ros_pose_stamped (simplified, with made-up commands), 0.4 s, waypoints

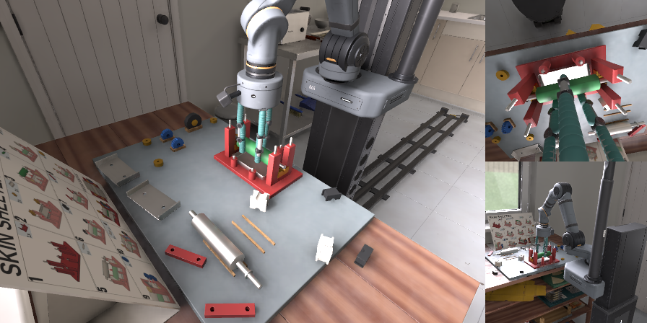R 507 68 79, 0 -1 -100, -53 85 -1, 50. Base. Camera 914 474 467, -54 -60 -60, -76 65 3
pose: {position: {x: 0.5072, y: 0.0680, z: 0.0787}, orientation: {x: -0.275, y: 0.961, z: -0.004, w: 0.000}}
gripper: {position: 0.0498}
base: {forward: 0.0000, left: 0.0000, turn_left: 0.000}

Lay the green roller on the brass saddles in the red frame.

pose: {position: {x: 0.5069, y: 0.0675, z: 0.0716}, orientation: {x: -0.275, y: 0.962, z: -0.004, w: 0.001}}
gripper: {position: 0.0397}
base: {forward: -0.0003, left: 0.0000, turn_left: 0.000}
